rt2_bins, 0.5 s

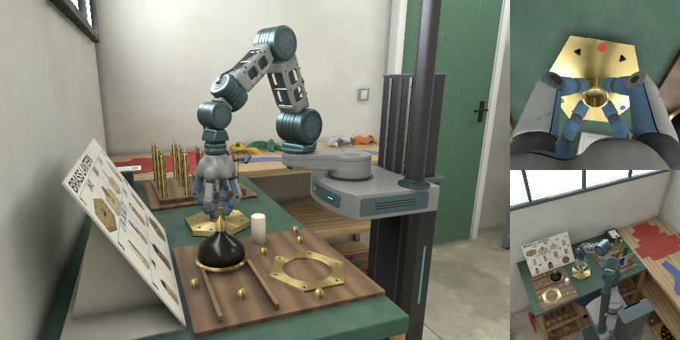R 515 68 48, 1 0 -100, 52 85 0, 36, tips 0 -26 157, 27 0 157, 0 29 157, -28 0 157. Base. Camera 693 1013 394, -28 -93 -24, -96 30 -1

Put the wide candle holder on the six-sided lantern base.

0 128 128 118 128 128 128 222 128 128 128 128 128 128 128 128 128 128 128 128 128 128 128
